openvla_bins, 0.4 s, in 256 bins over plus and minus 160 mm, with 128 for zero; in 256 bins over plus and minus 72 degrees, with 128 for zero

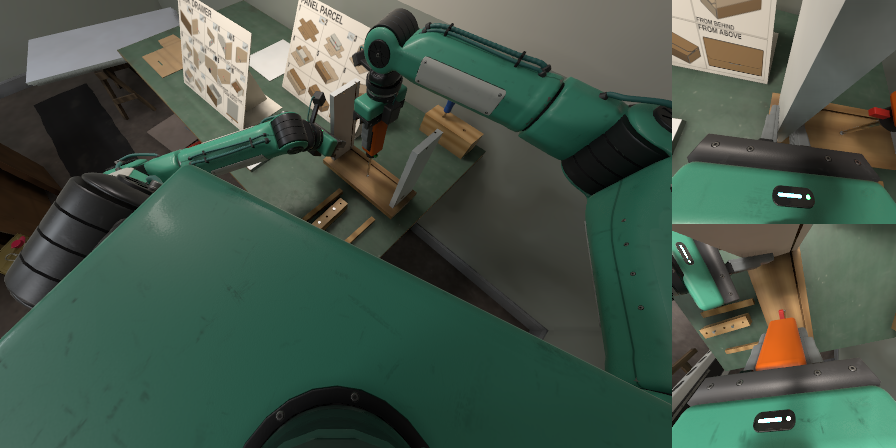R 95 -216 566, 1 43 91, 77 -58 26, 42. L 9 -251 685, 55 -21 81, 70 64 -32, 15. Base. Head 28 65. Camera 618, 0 -42 -91

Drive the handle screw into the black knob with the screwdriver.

128 128 128 128 128 128 75 128 128 128 128 128 128 1 128 128 128 128 128
